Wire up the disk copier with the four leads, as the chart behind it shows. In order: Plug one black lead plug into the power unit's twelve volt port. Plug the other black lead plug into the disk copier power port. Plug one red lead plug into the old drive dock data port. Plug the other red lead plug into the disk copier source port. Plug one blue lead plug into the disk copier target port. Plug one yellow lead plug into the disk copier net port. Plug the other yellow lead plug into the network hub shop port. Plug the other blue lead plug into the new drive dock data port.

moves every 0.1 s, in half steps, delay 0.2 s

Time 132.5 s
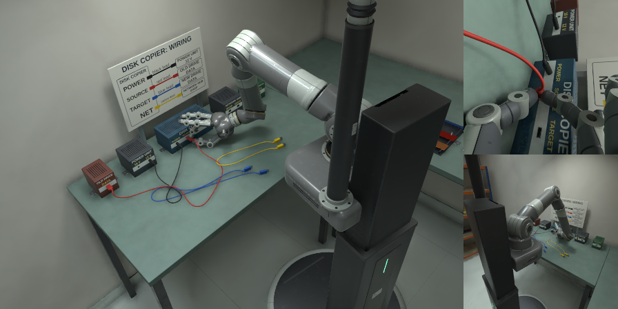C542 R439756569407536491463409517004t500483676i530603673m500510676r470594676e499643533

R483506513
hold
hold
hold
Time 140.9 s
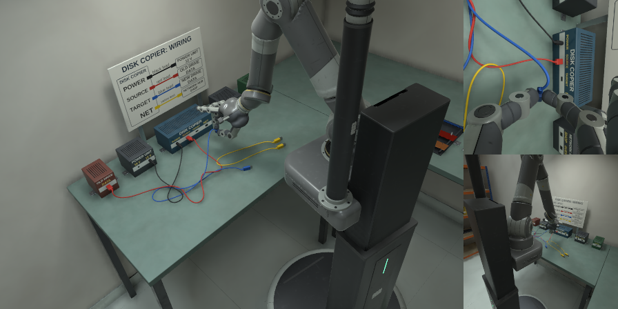C542 R467733554437572529453435559003t500485676i530606671m500512678r470594676e524592499

R481534538506472538500
R480540540508470539500
R480544540508470539500
R479550544510470539500
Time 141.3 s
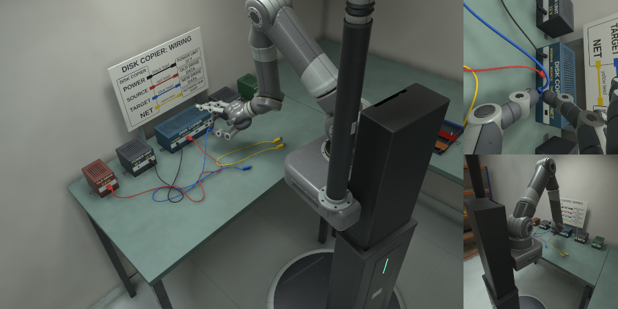C542 R462739561415550517462420546003t500485676i530606671m500512678r470594676e516609523

R476554545512470538500
R475554542511474531500
R477548537509480522500
R481534525506488513500
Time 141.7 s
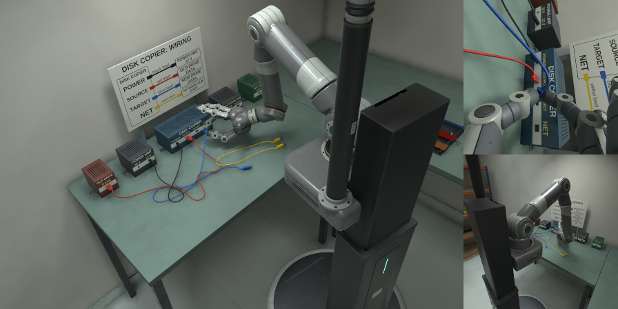C542 R456748571403525500476408532003t500485676i530606671m500512678r470594676e518635546

R486520516e496534511
R491508508e492514499
Rt500508497m500487495
Rt500505498m500492497
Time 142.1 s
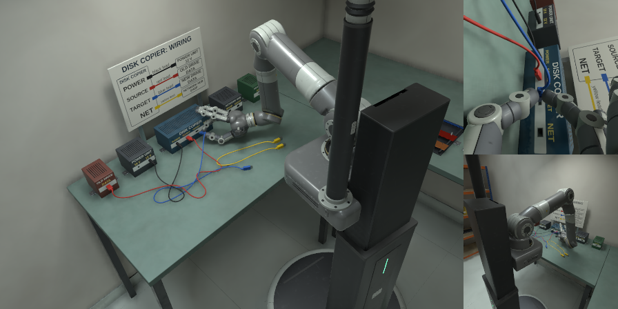C542 R453753574402520495480406528003t500485676i530606671m500512678r470594676e518644551

hold
hold
R498500506r500501500
R494500511498498499500
R494502513
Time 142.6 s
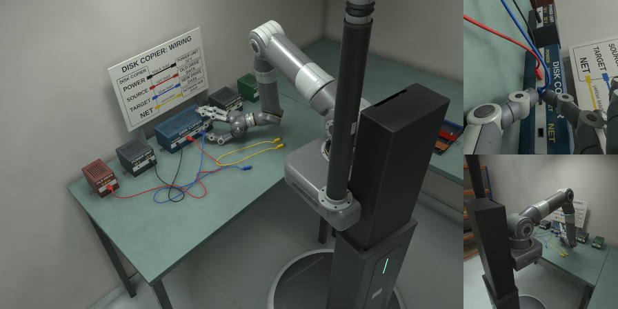C542 R452753575402520496480406528004t500485676i530606671m500512678r470594676e518644550

R492502512500498500500
R495502509500498500500
R496502507
R496502505497500501500
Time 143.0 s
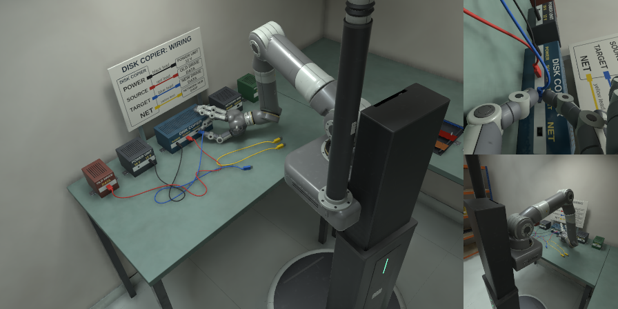C542 R451753577402520494479406528004t500484676i530606671m500512678r470595676e518646551

R496500505496500501500
hold
R497500501
R497502501501500496500
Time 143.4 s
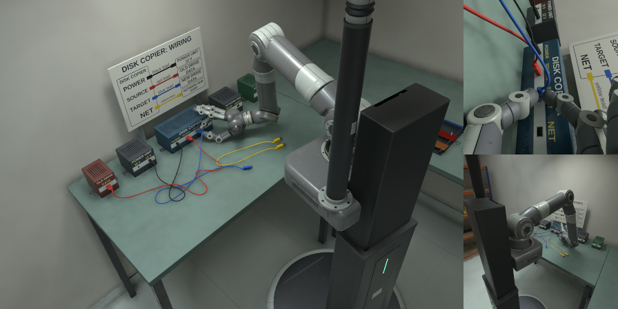C542 R450754578402520493479407530004t500485676i530606671m500512678r470595676e518646551

R497502501502498494500
R498504499507496492500t500506498m500490496
R498508499510494489500t500508497m500488495
R497506501515494488500t500509496m500487494
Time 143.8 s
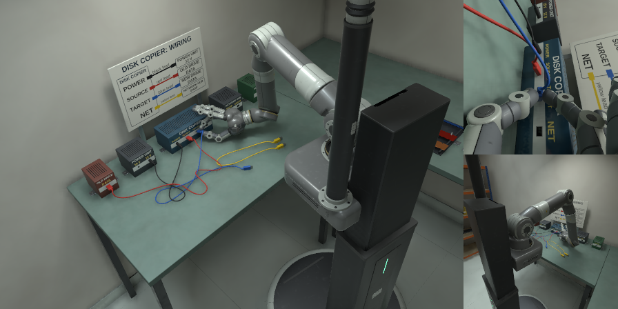C542 R450754578403523492476407528004t500485676i530606671m500512678r470595676e516645550

R497506503516494491500t500510496m500485494
R495506503510496491500t500512495m500483493
R495506503503498491500t500513495m500482492r500499500
R495506503501498492500
